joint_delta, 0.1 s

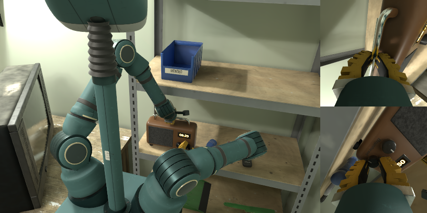R joints 41 82 25 125 -33 -96 -13, 532 -131 59, 100 1 0, -1 74 67, 23. L joints -35 48 -11 115 56 -34 51, 594 -28 182, 75 0 -67, -67 0 -75, 7. Torso joints 232. Camera -513 -302 875, 84 26 -49, 30 -95 1

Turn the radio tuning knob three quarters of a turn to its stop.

R519509515498488514550491 L500500502501498500501494
